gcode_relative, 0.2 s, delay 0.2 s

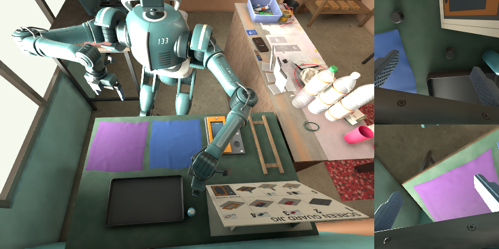R 323 -141 179, 0 0 -100, 0 100 0, 110. L 569 333 97, -2 1 -100, 100 -3 -2, 110. Base. Camera 727 297 798, -48 -9 -87, -24 97 4

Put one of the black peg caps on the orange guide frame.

T2 G91 G1 X3.7 Y-1.1 Z0.4 A-0.1 B0.2 C1.0 S110.0
